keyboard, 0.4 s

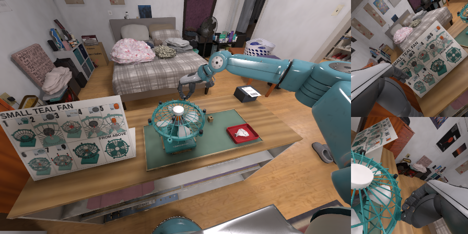R 47 347 481, -8 100 4, -88 -9 47, 4, tips 15 37 124, 24 55 125, 6 57 125. L -467 233 26, 0 100 0, 25 0 -97, 96, tips 15 12 123, 21 -106 124, 4 -106 125. Base. Head -14 46. Camera 550, 0 72 70, 100 0 0

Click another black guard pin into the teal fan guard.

R> f3 x4
